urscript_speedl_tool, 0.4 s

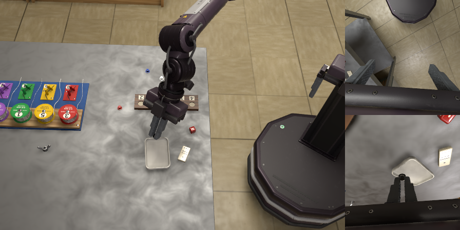R -23 908 547, -29 87 -40, 81 0 -58, 8. L 409 704 512, 0 100 0, 81 0 -58, 110. Camera 958, 2 83 56, 100 -3 0

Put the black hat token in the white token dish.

speedl(in_tool([-0.043, 0.065, 0.057, 0.00, 0.00, 0.00]), a=5) # right
rq_move(255) # right
speedl(in_tool([0.001, 0.000, 0.000, 0.00, 0.00, 0.00]), a=5) # left
rq_move(0) # left
